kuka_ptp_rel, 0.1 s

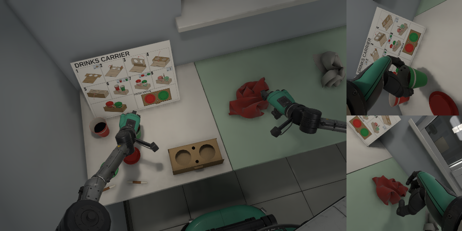R joints 100 69 -107 124 33 -52 62, 528 -219 172, 27 -10 -96, 94 24 24, 31, tips 16 15 107, 16 78 108, 6 43 74, -10 40 66, -21 39 60. L joints -49 135 21 95 43 -15 59, 608 335 119, 23 27 -94, -89 45 -8, 65, tips 15 -6 125, 24 -85 125, 6 -85 125, -10 -43 56, -22 -42 51. Torso joints 251. Base. Camera 189 211 1035, 42 -6 -90, -25 -97 -5

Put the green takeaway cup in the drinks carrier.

R: GRIP(30.4)
L: PTP_REL {A1 1.89, A2 0.04, A3 -0.18, A4 3.15, A5 0.00, A6 -0.49, A7 -0.49}
L: GRIP(49.6)
